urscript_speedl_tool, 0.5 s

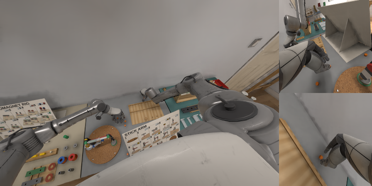R 53 818 582, 15 98 12, -58 -1 82, 13, tips 15 30 134, 16 72 135, 7 47 80, -11 43 71. L -163 735 278, 8 95 -30, -96 0 -28, 11, tips 16 -37 134, 25 -64 135, 7 -64 135, -11 -65 131. Base. Head -24 52. Camera 856, 0 79 61, 100 0 0

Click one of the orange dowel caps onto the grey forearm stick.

speedl(in_tool([0.004, 0.001, 0.002, 0.00, -0.65, 0.00]), a=5) # right
rq_move(223) # right
set_thumb([0.000, 0.000, 0.000]) # right
set_index([0.000, 0.000, 0.000]) # right
set_middle([0.000, 0.000, 0.000]) # right
set_ring([0.000, 0.000, 0.000]) # right
speedl(in_tool([0.000, 0.000, 0.000, 0.00, 0.00, 0.00]), a=5) # left
rq_move(227) # left
set_thumb([0.000, 0.000, 0.000]) # left
set_index([0.000, 0.000, 0.000]) # left
set_middle([0.000, 0.000, 0.000]) # left
set_ring([0.000, 0.000, 0.000]) # left
set_base([0.000, 0.000, 0.000])
set_head([0.00, 0.00])
